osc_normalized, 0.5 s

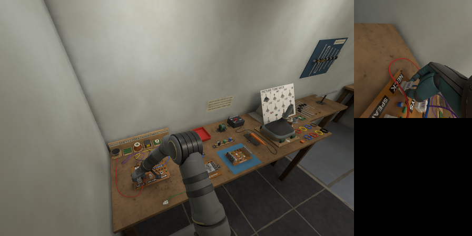R 501 153 800, 21 -1 -98, 5 100 0, 8, tips 11 25 104, 14 54 106, 5 37 54. Base. Camera 21 125 1544, 74 -31 -59, -39 -92 0

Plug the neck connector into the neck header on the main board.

[-0.056, 0.003, 0.114, 0.008, 0.006, -0.007, 0.55, -0.009, -0.109, 0.026, -0.018, 0.117, 0.028, 0.000, -0.002, 0.040, 0.000, 0.000, 0.000]
